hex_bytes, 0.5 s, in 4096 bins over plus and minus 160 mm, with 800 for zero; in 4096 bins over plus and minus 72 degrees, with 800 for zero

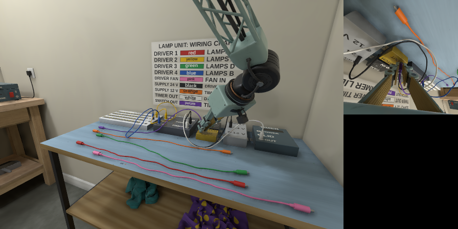R 143 250 648, -27 71 65, -93 0 -38, 12. Camera 1155, 0 29 96, 100 0 0

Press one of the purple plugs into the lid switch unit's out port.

85B7FE864800800800FF5
